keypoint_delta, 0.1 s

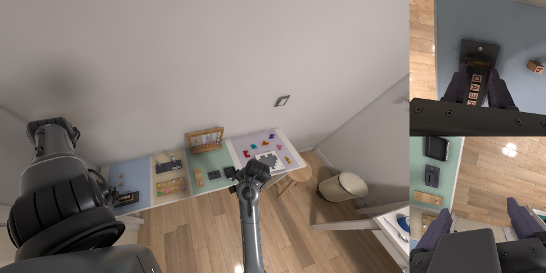R 179 664 175, 0 100 0, 66 0 -75, 94. L -537 909 168, 0 100 0, -24 0 97, 35. Base. Camera 964, 0 82 57, 100 0 0

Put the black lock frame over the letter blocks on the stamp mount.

R500500500 L500506500508500466492500534 B500500500
